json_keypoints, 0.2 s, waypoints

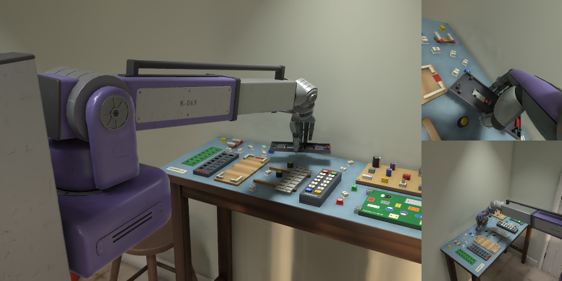R 846 -55 60, 2 0 -100, 93 37 2, 53, tips 16 12 123, 21 80 123, 4 80 123, -12 80 119, -27 76 107. Base. Camera -411 -571 559, 78 53 -34, 55 -83 -3
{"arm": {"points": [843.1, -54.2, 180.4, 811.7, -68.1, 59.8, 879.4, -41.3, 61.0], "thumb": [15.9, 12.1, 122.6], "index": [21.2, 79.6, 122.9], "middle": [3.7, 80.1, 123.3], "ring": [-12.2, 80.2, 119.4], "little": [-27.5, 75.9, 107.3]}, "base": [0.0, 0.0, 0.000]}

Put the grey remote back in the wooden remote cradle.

{"arm": {"points": [800.7, -28.0, 180.6, 782.5, -44.4, 59.6, 827.6, -8.0, 61.8], "thumb": [14.3, 29.3, 118.7], "index": [21.0, 68.0, 122.0], "middle": [4.7, 73.1, 121.3], "ring": [-12.5, 76.5, 119.6], "little": [-27.4, 75.7, 107.3]}, "base": [0.0, 0.1, 0.000]}
